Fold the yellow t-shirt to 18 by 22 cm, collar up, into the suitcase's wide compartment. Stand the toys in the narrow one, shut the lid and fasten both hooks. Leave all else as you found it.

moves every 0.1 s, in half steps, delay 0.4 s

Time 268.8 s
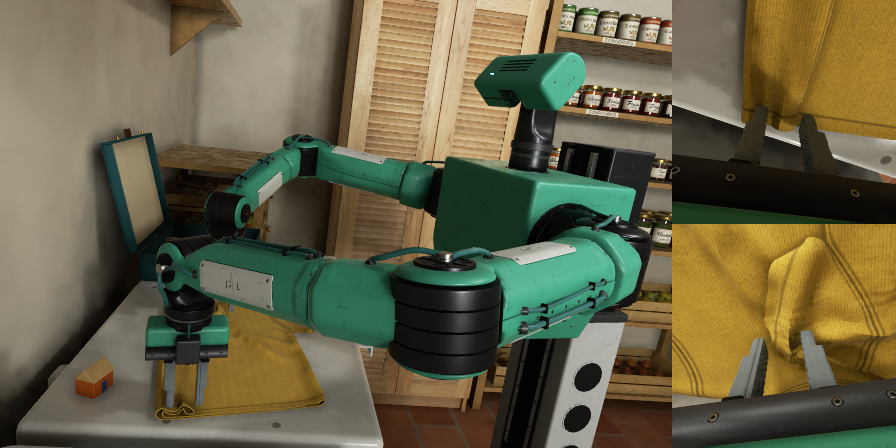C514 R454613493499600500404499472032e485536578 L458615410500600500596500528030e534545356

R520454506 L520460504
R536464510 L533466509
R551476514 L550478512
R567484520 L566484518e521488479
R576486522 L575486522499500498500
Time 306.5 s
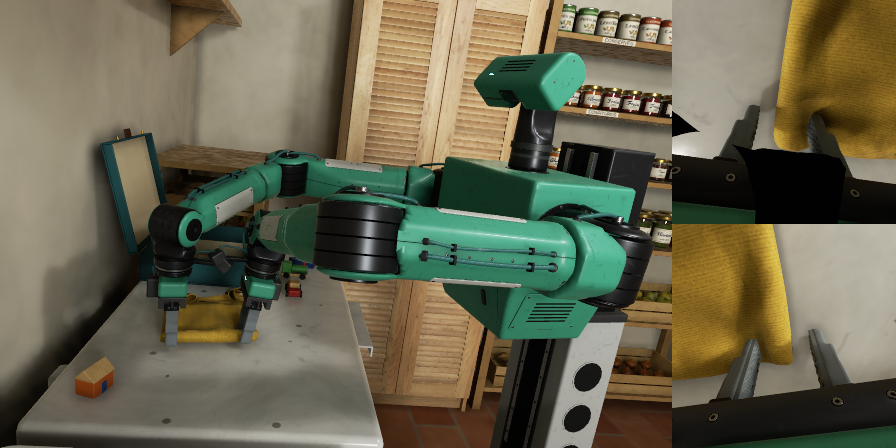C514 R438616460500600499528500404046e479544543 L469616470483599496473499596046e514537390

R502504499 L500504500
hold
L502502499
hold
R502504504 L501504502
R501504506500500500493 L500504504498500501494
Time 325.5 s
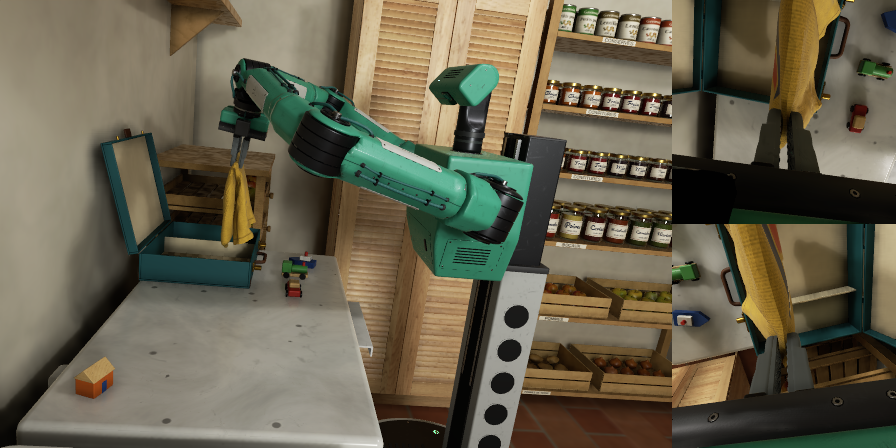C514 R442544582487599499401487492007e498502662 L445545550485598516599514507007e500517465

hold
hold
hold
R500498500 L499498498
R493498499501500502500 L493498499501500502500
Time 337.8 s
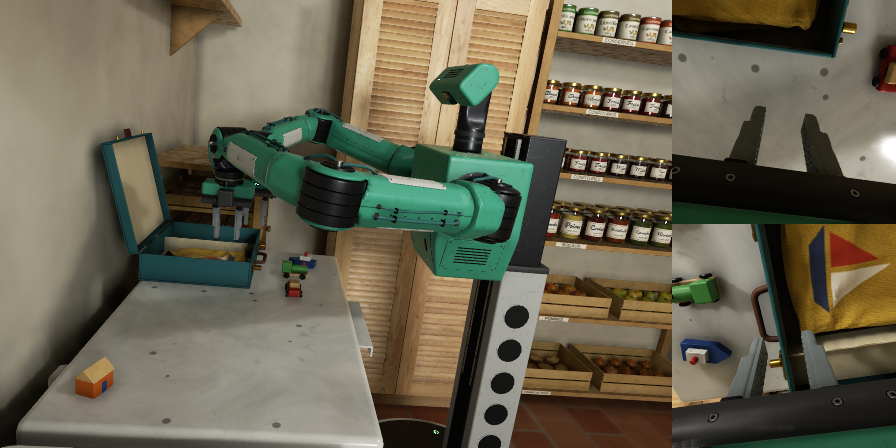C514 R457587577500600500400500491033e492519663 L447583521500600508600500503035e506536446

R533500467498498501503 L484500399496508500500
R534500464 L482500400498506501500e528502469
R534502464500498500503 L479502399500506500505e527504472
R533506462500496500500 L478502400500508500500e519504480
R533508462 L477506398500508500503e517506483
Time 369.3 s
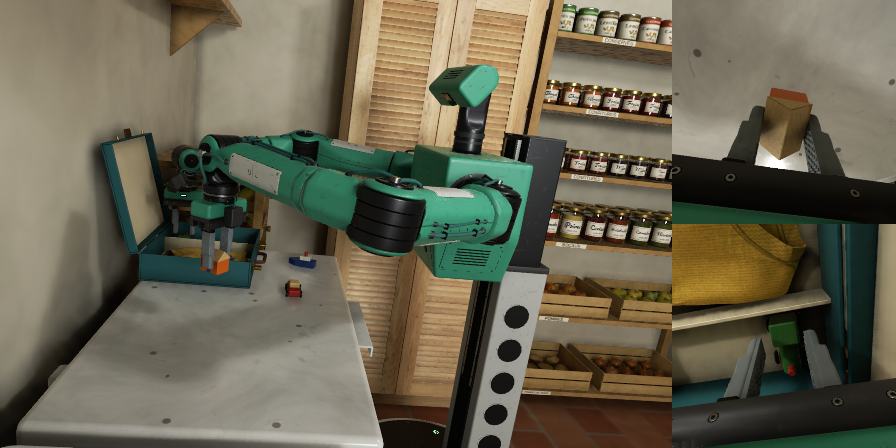C514 R403603597500600500400500493037e483537646 L452585480500600500547500588037e526537423

R566488500499536498503e518482538
R566492500499536498500e516488534
R568494499500538500500e518484534
R567494497500538500500e518484529
R567494497500538500503e517486527
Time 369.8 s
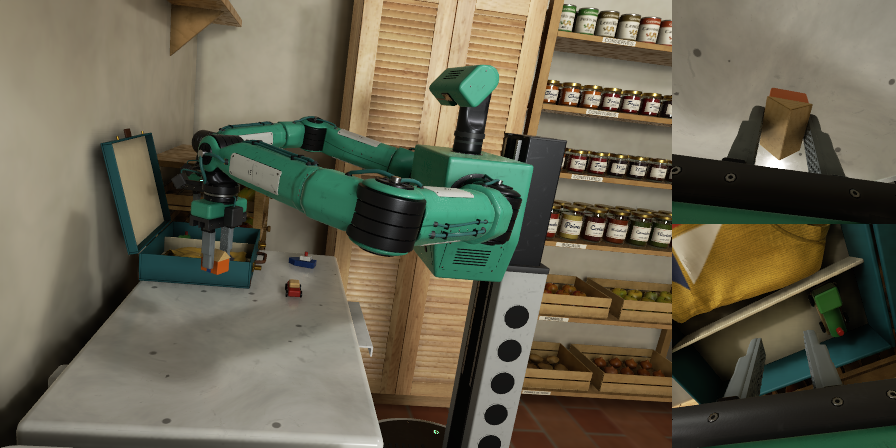C514 R419592597500600500403499522037e488526658 L452585480500600500547500588037e526537423

R565496498499538498500e516488525
R564496499499536498500e515490522
R564498499500536500500e516488521
R564498499500538500500e516488521
R564498499499538498500e515490517
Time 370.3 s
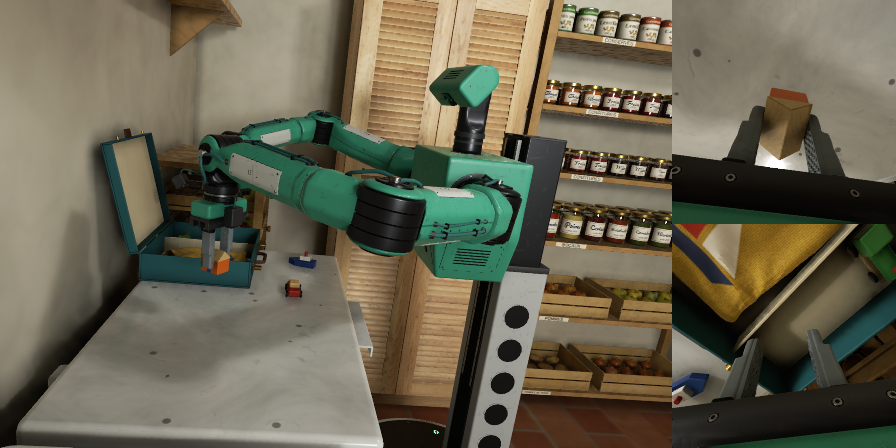C514 R437591597499600500417499556043e494521669 L452585480500600500547500588037e526537423

R562498500499538498500e514490516
R559502499500538500500
R556504498500538500500
R555506501500538500500
R557508500500536500500
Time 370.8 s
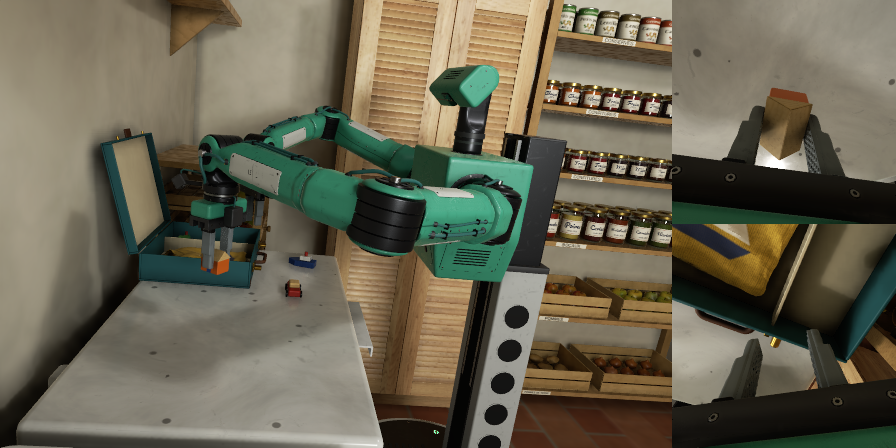C514 R454591596500600500442500581043e499516676 L452585480500600500547500588037e526537423

R557510500500536500500e508492507
R557512500499538498500e508492507
R557514500499538498500e507494506
R556516498500536500505
R555520499500532500500
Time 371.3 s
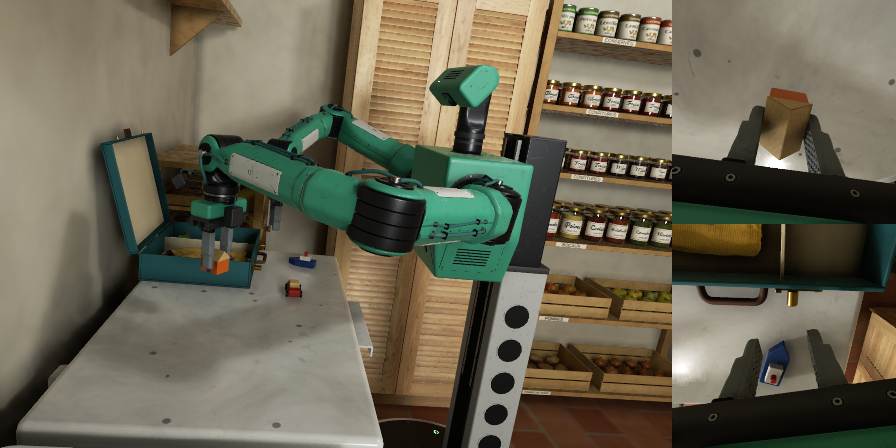C514 R471593596500600500478500598043e504514680 L452585480500600500547500588037e526537423

R553526500500526500504
R547534500500520500500
R539536499500516500500
R526528499500512500500
R518518500
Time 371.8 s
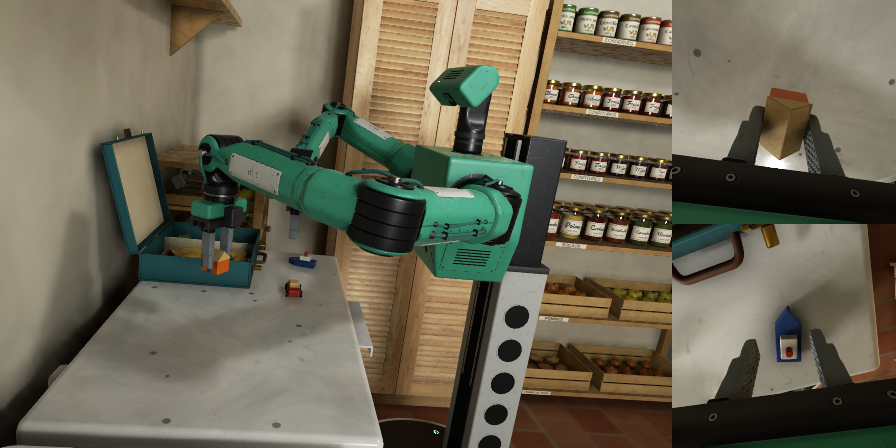C514 R485598596500600500508500600052e505513682 L452585480500600500547500588037e526537423

R509508500500502500500
R504500500
hold
hold
R502512499498502501500e496502495
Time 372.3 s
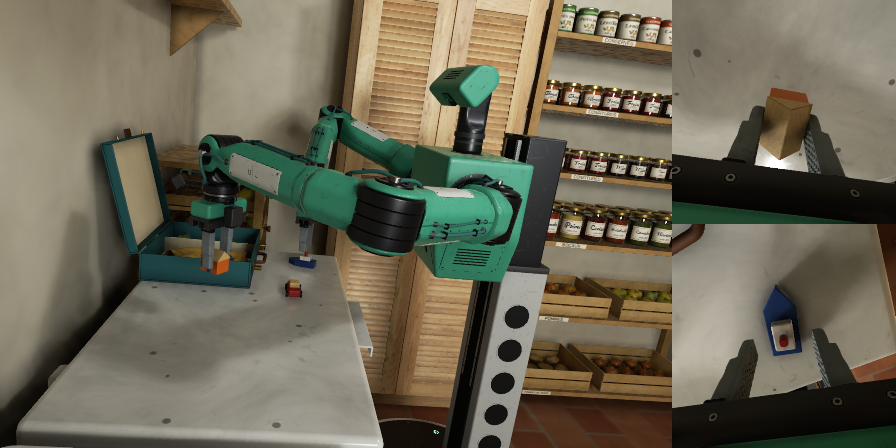C514 R493606596500600500519500598052e504515681 L452585480500600500547500588037e526537423

R502526499
R502534499
R502536499
R503534501500502500500
R503528501
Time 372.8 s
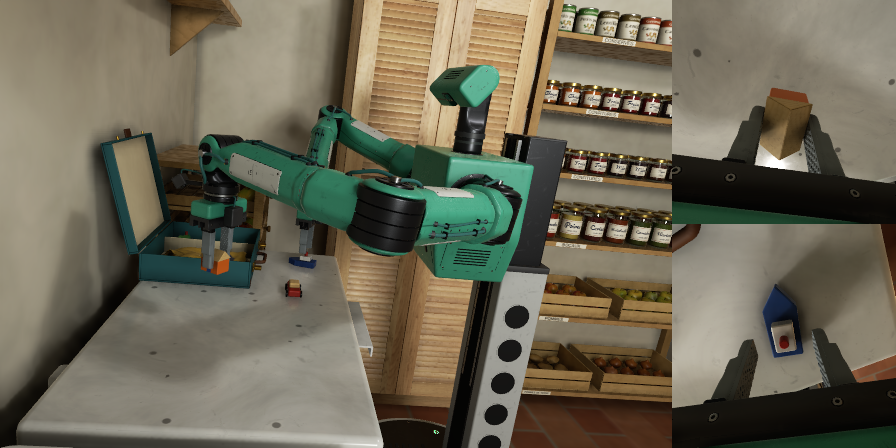C514 R493608595500600500520500598052e503516681 L452585480500600500547500588037e526537423

R502516499
hold
R501498502
hold
hold
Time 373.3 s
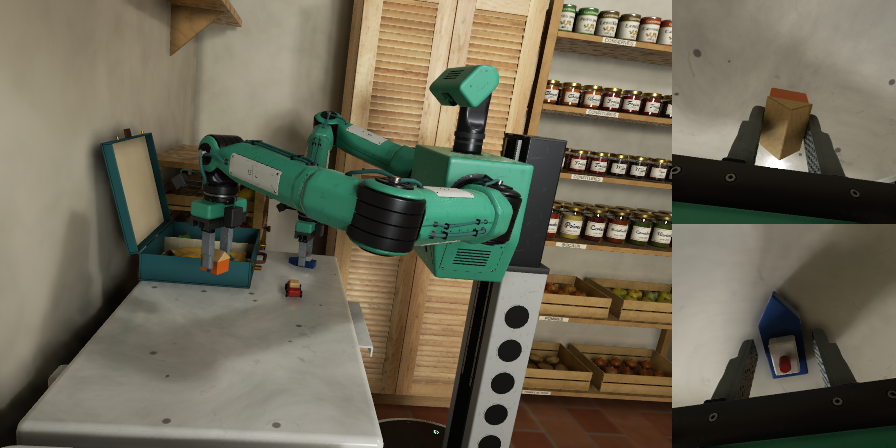C514 R493617595500600500521500598052e500521679 L452585480500600500547500588037e526537423

hold
R502498499500500500497
hold
hold
hold
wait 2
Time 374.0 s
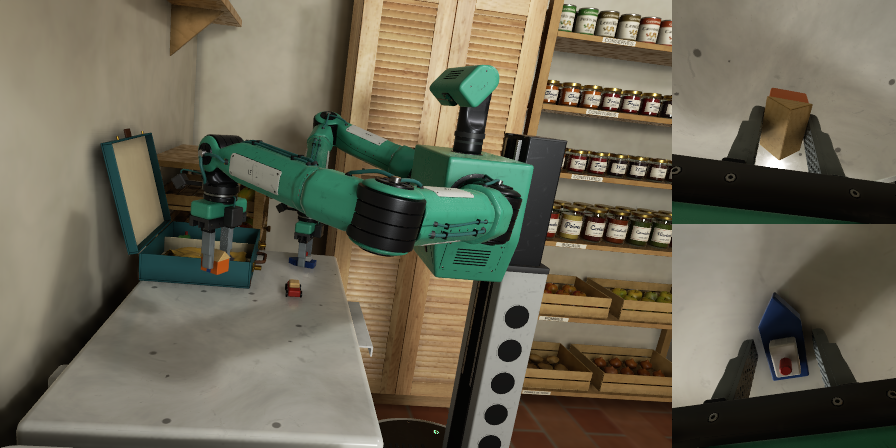C514 R493617595500600500521500598052e500521679 L452585480500600500547500588037e526537423

R503500501500500500497
hold
R501498502500500500497
hold
R503498501498500501497
hold
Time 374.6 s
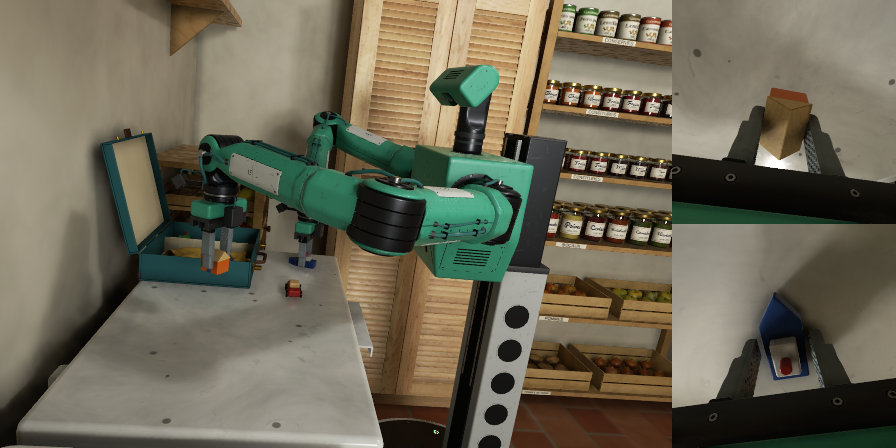C514 R493617595500600500521500598046e500521679 L452585480500600500547500588037e526537423

R503500501500500500497
hold
R500498500500500500497
hold
R503498501500500500497
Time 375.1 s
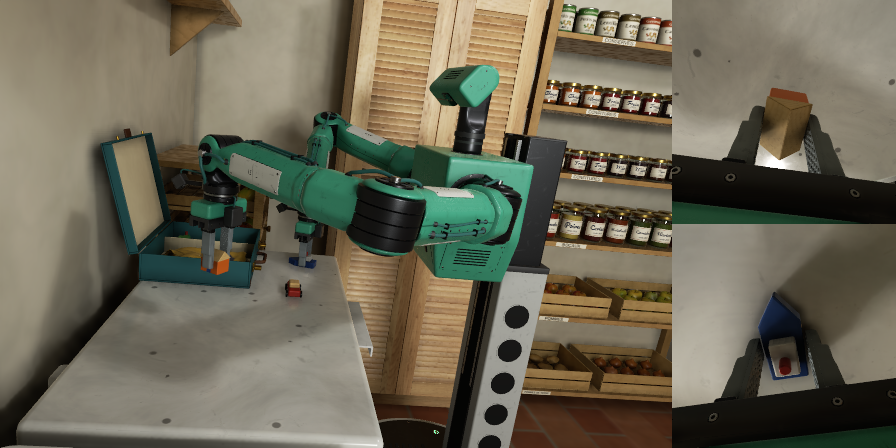C514 R493617595500600499521501598037e500521679 L452585480500600500547500588037e526537423

hold
hold
hold
R501490502500498500497
R501478502500496500500
R500462500501492502500e508474498
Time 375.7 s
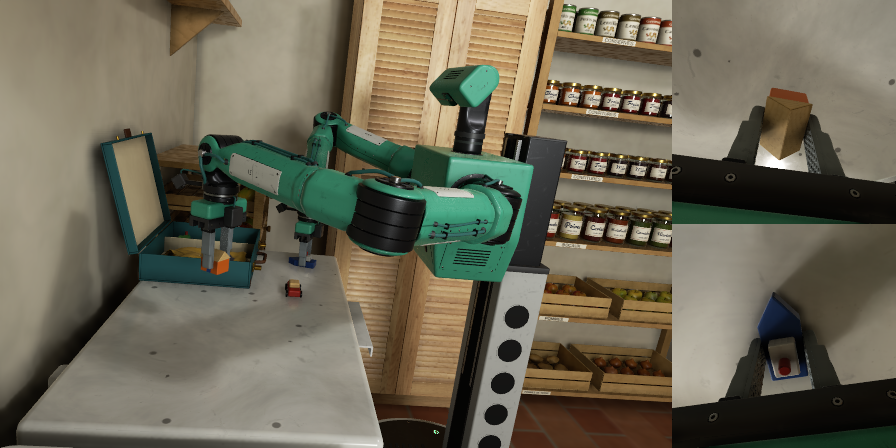C514 R493617595500600499521501598035e500521679 L452585480500600500547500588037e526537423

R500448500501488502500
R496444502500482500500
R493448503500476500500
R484454503500472500500
R477458507502468499500
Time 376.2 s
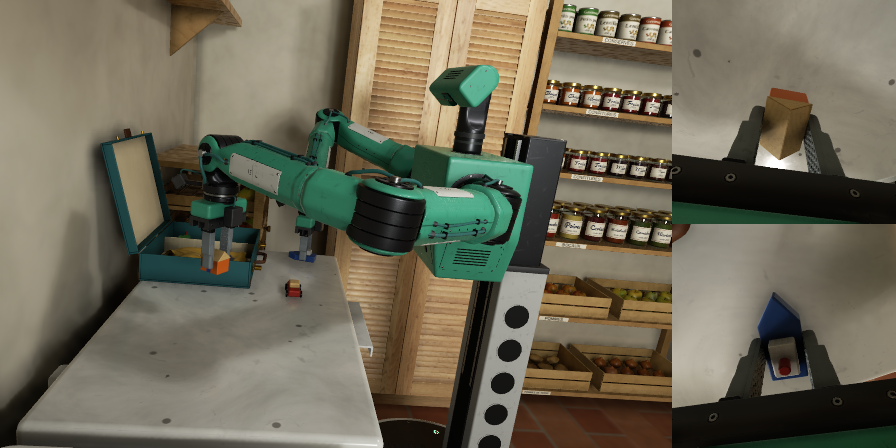C514 R493611595500600500516500599035e501518680 L452585480500600500547500588037e526537423

R468460508500464500500
R463464511500462500500
R459470512500462500500e504498503
R457478511500464500500e499498498
R454484510500462500500e496504495
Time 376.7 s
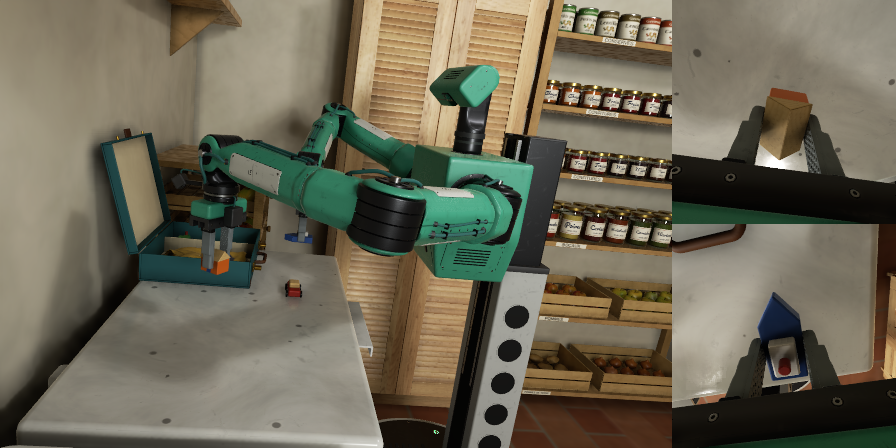C514 R488598596500600500490500600035e505513682 L452585480500600500547500588037e526537423

R454490510501462502500
R454494510501464502500
R456498510500464500500
R455500508500462500500
R453498509501462502500
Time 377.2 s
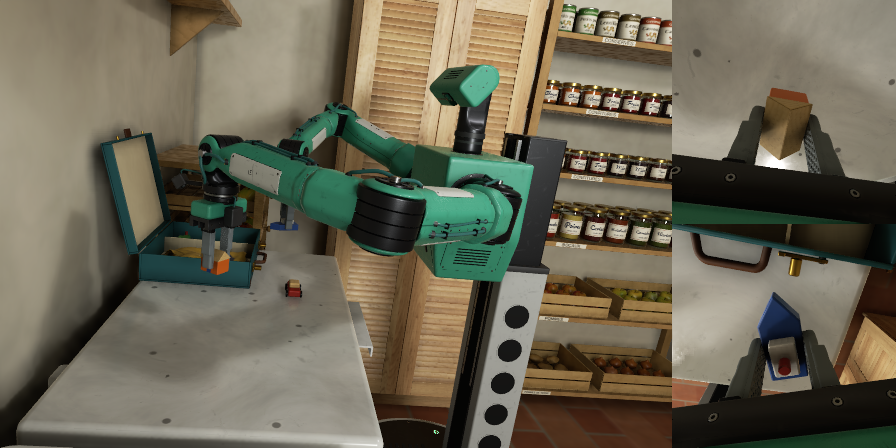C514 R475592599500600500455500589035e507513684 L452585480500600500547500588037e526537423

R450498510501462502500
R450498510500464500500e487506486
R448500511500464500500
R445500510501462502500
R443500509501462502500
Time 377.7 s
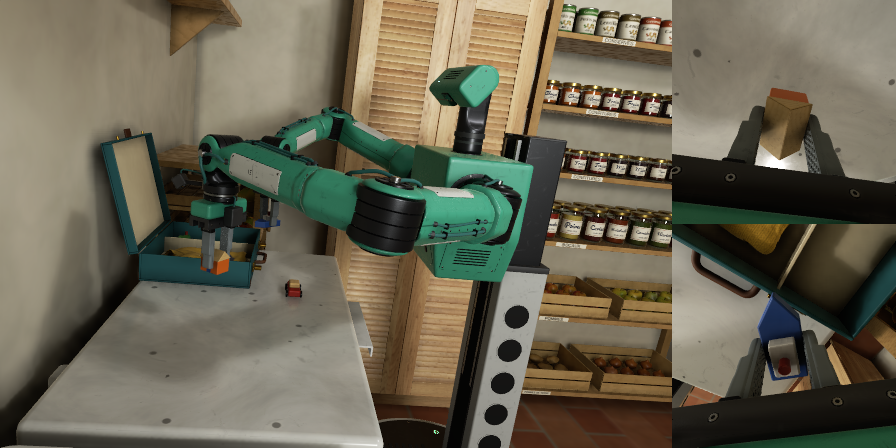C514 R462591601500600500426500568035e504516683 L452585480500600500547500588037e526537423

R440500508500462500500
R435500508500464500500e477512471
R434502509500464500500e476512467
R419504507501464502500e469520457
R410510505501464502500e464526446
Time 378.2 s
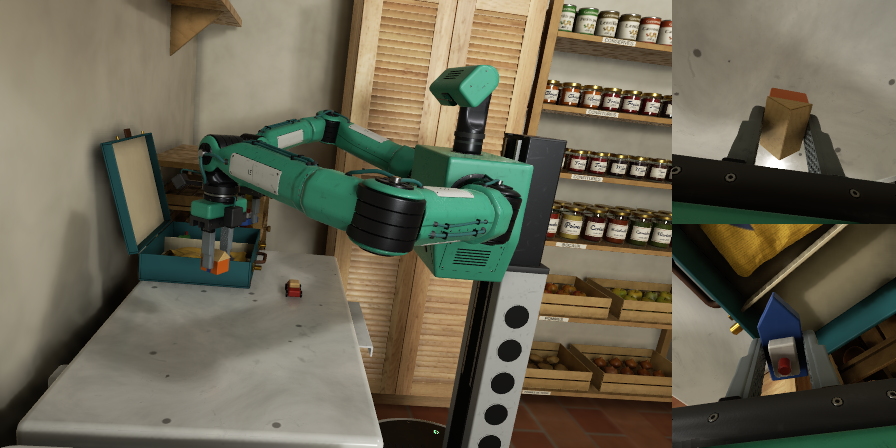C514 R446592604500600500407500537035e500520679 L452585480500600500547500588037e526537423

R419518502500466500500e466528445
R438524500498470501500
R465532501499482503500
R487536501
R498530501501498502500
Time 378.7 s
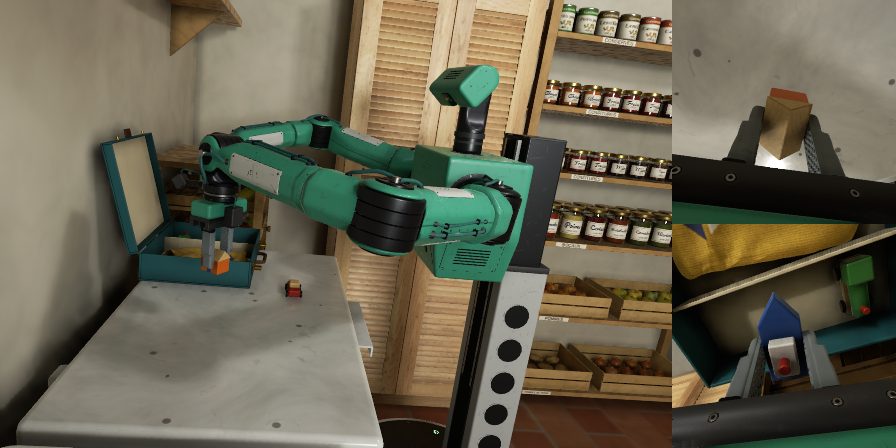C514 R423594605501600500400501503035e493524669 L452585480500600500547500588037e526537423

R503522501
hold
hold
hold
R501498502
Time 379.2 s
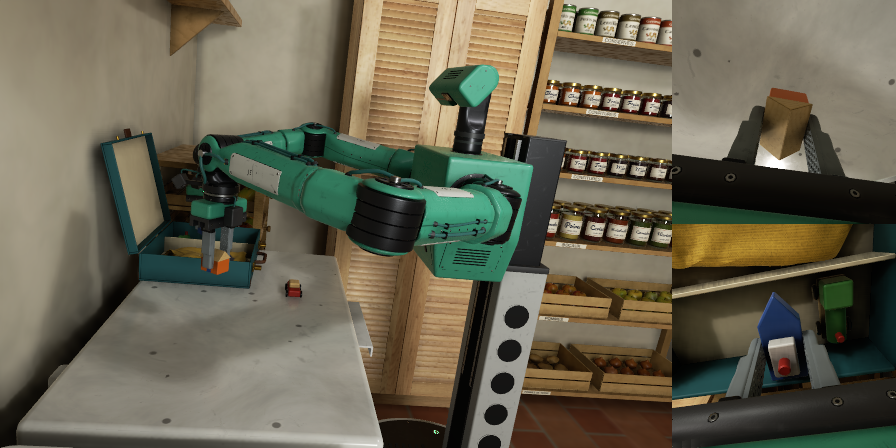C514 R416603605500600500400500491035e489531663 L452585480500600500547500588037e526537423

R501500502
R503508501
R503514501
R503522501
R503528501e496510491
R503530501
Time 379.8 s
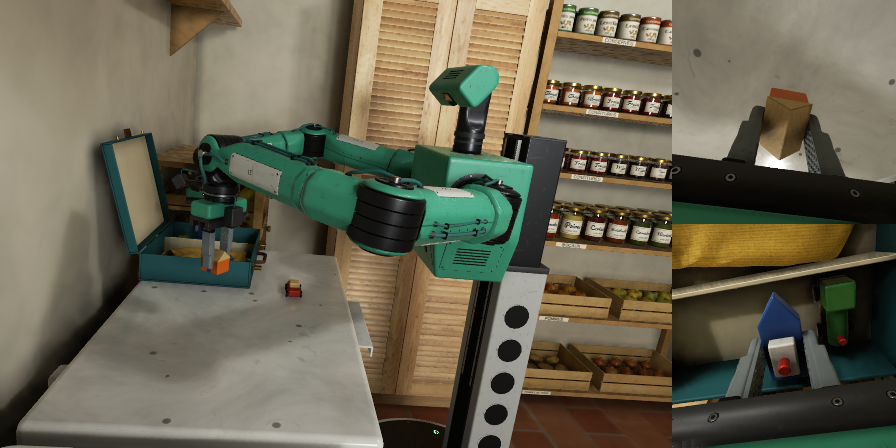C514 R416604605500600500400500492035e489532663 L452585480500600500547500588037e526537423

R501526502
R501524502
R501518502
R503510501
hold
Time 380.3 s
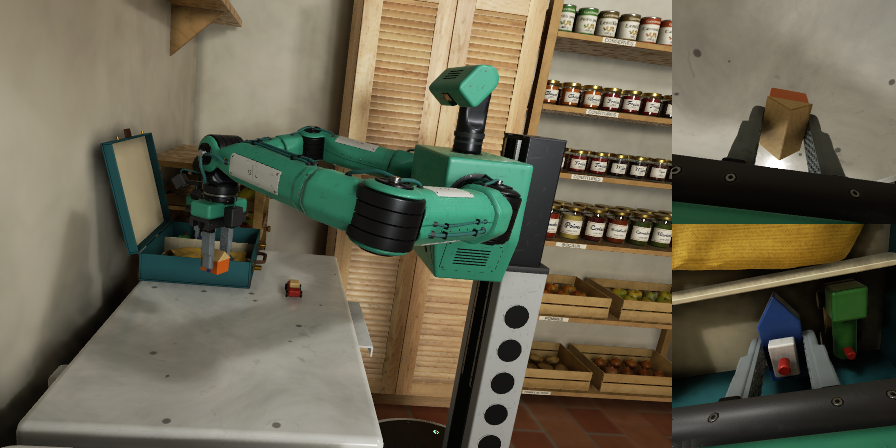C514 R416611605500600500400500492035e488534662 L452585480500600500547500588037e526537423

hold
hold
R503498501
R503502501
R503504501
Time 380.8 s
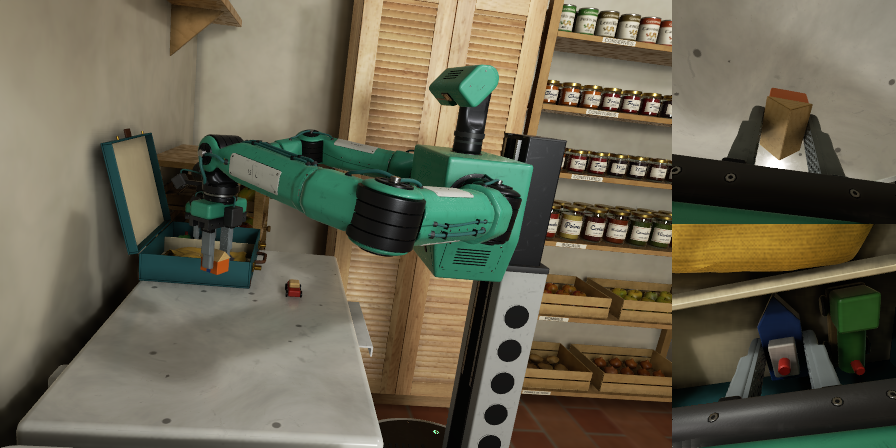C514 R416615605500600500400500492035e488537662 L452585480500600500547500588037e526537423

R503504501
R503498501
hold
hold
hold
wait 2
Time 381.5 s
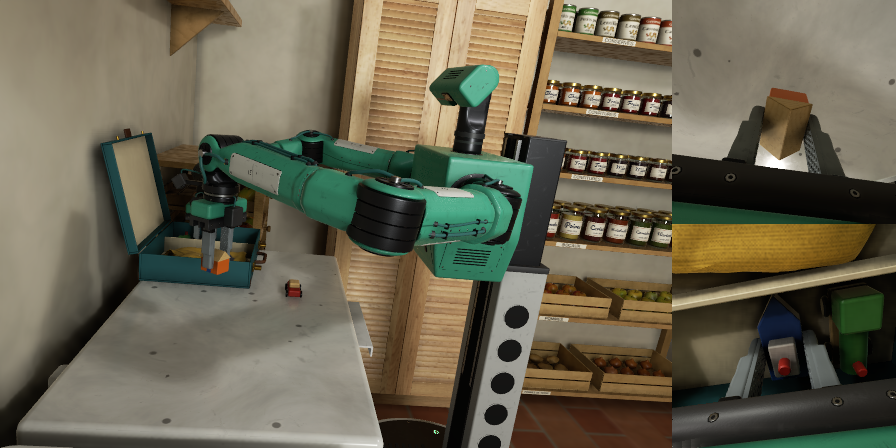C514 R416616605500600500400500492035e488537662 L452585480500600500547500588037e526537423

R500498500500500500509
hold
R503498501
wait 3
R503488501
R503476501
R502458499498502501500
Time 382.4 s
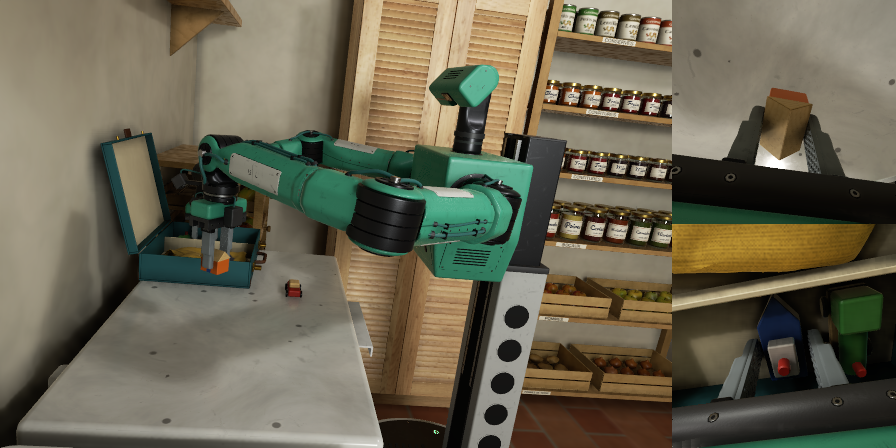C514 R416616605500600500400500492044e488537662 L452585480500600500547500588037e526537423

R505446497
R516436492
R527432483e507462501
R546442467
R563454451
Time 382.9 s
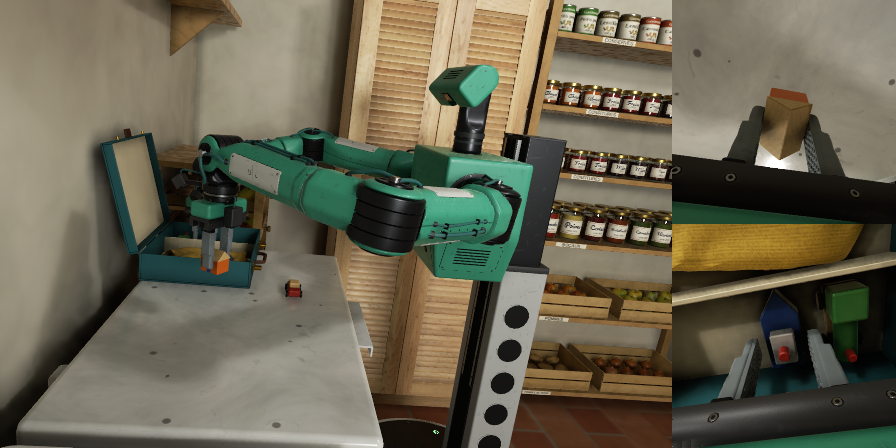C514 R416609605500600499400500492044e488535663 L452585480500600500547500588037e526537423

R567472444500498500500
R566484443500498500503
R566492438500498500500e496484482
R567492436500498500500e493482475
R568492433e491488471
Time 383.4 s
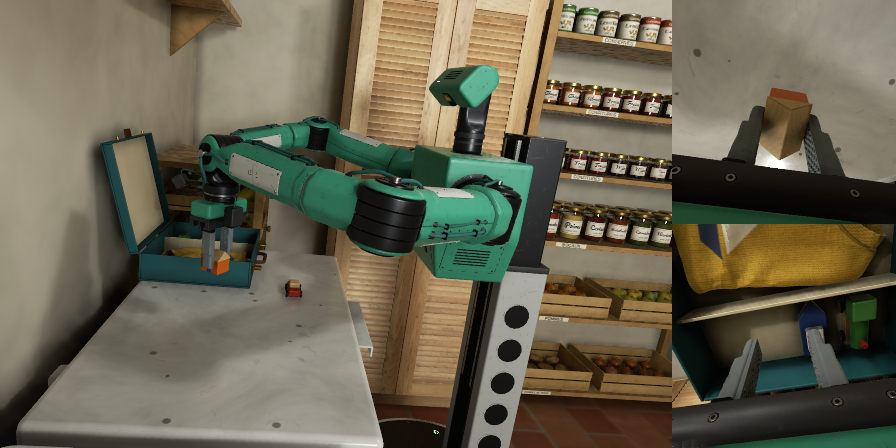C514 R428594596499600500400499492044e491526665 L452585480500600500547500588037e526537423

R567494431499498498500e489490468
R569496430499496498500e488488461
R570496432500498500503
R571496434500498500500
R569498435
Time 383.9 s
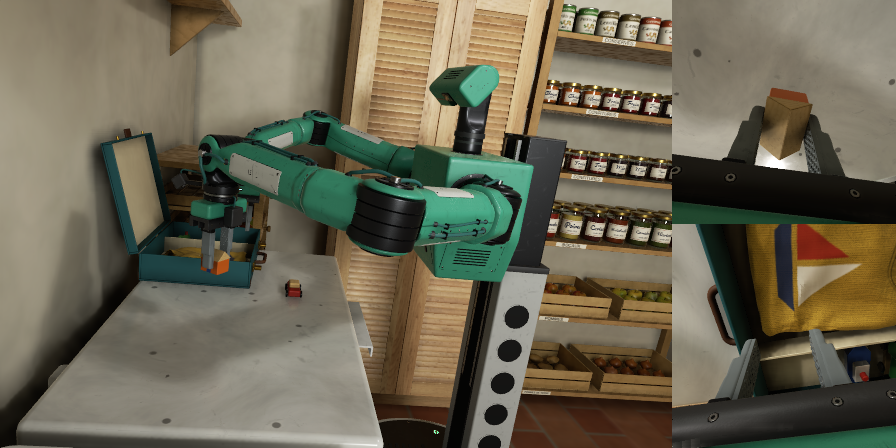C514 R448593576499600500400499490047e490520659 L452585480500600500547500588037e526537423

R571502436498498501500
R576506436498496501500e489494448
R578514435e489494439
R576520436499498498500e488502437
R564526448499498498500e490510445
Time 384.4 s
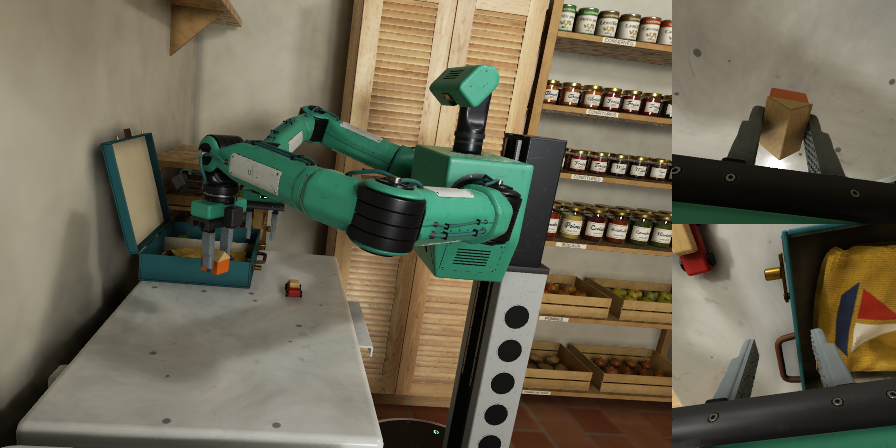C514 R465592560499600500401499488050e487517650 L452585480500600500547500588037e526537423

R552530460
R535536475500498500500
R522540485
R514534491
R507524497
